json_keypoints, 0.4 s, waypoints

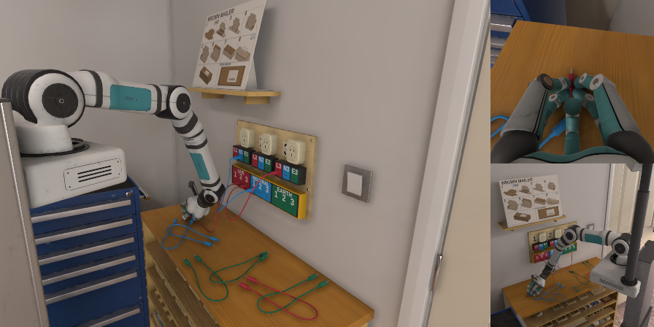R 671 196 13, 19 74 -65, 44 -66 -61, 14, tips 0 -18 147, 18 -6 147, 6 5 143, 12 -16 94, -9 -5 144. Camera -250 -697 593, 81 53 -26, 55 -84 2
{"arm": {"points": [648.5, 108.2, 91.5, 663.5, 207.7, 23.9, 678.5, 185.2, 2.8], "thumb": [0.0, -18.0, 146.7], "index": [17.9, -6.2, 146.9], "middle": [5.6, 5.0, 143.5], "ring": [11.9, -16.0, 93.8], "little": [-9.2, -4.9, 143.9]}}

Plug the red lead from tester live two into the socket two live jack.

{"arm": {"points": [647.6, 108.9, 95.8, 663.5, 207.6, 27.5, 677.1, 187.1, 8.3], "index": [17.6, -6.0, 146.7], "middle": [-2.3, -2.8, 136.0], "ring": [11.4, -15.9, 94.4], "little": [-1.0, 0.9, 138.0]}}
